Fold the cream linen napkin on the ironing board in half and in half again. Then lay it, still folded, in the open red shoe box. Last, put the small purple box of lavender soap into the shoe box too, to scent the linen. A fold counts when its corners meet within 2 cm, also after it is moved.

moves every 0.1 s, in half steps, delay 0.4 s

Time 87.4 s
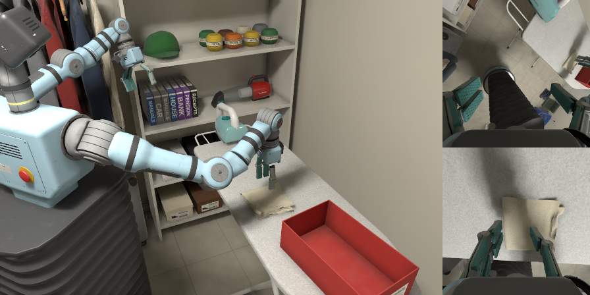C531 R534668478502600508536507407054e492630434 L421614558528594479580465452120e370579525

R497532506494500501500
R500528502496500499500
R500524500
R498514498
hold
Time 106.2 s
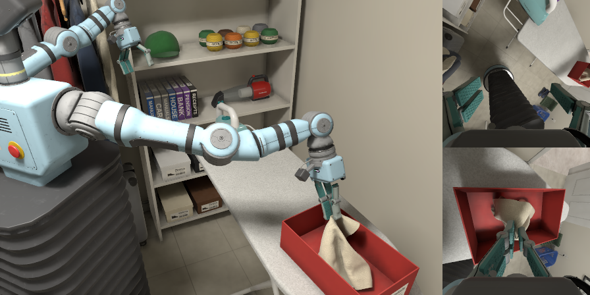C531 R568644412521592467543461419007e497596418 L421597558528594479580465452120e370562525

R479434576501512496500
R480450578501512496500
R482460582505512497500
R484472582509510497500
R486484583512510498500
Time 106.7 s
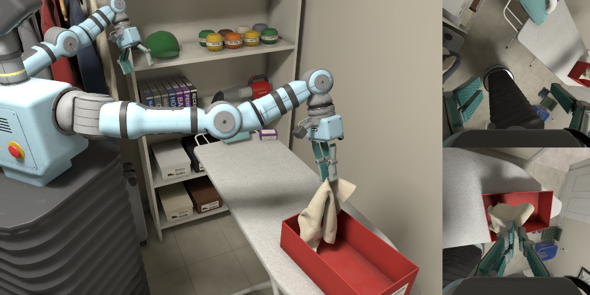C531 R565624422517593467541463417007e499587431 L421597558528594479580465452120e370562525

R486492581516508498500
R486496581519506497500
R488500583517508492500
R488500581516508490500
R488500581515506492500
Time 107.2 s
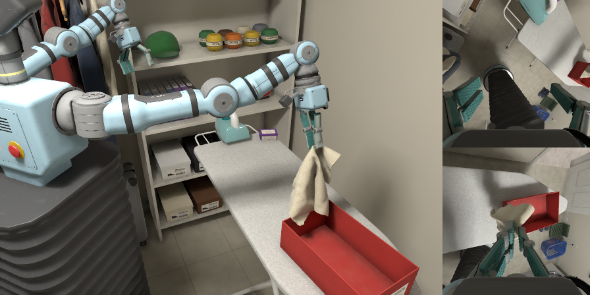C531 R560613446517594471530467411007e496579446 L421597558528594479580465452120e370562525

R488500581515506492500
R488498567511506492500
R491500549505504491500
R496500526503502494500
hold
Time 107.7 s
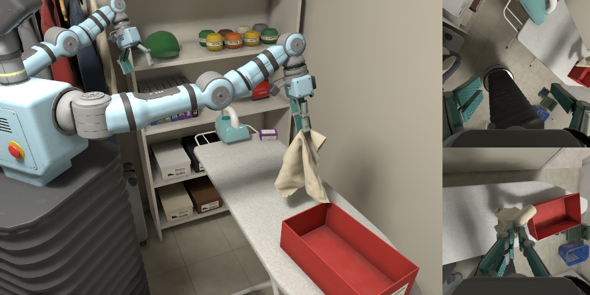C531 R557612468521596483522478405007e493578454 L421597558528594479580465452120e370562525

hold
R500500498
hold
hold
hold
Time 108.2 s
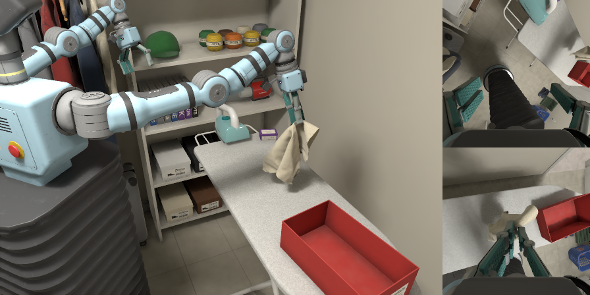C531 R555612479526596487518482403007e491580459 L421597559528594479580465452120e370562525

hold
hold
hold
hold
hold
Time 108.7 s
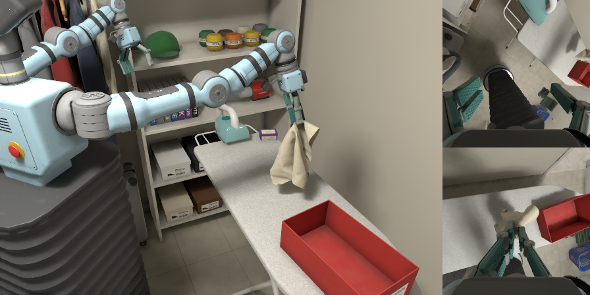C531 R555612479526596487518482403007e491580459 L421597558528594479580465452120e370562525

hold
hold
hold
hold
hold
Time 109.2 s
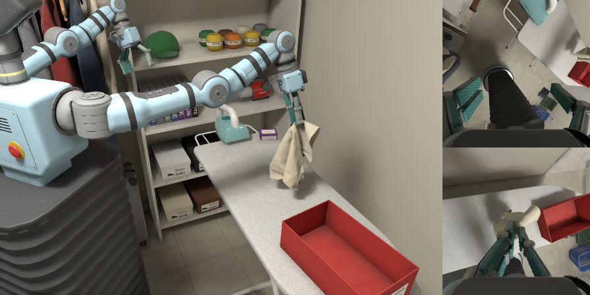C531 R555612479526596487518482403007e491580459 L421597558528594479580465452120e370562525

hold
hold
hold
hold
hold
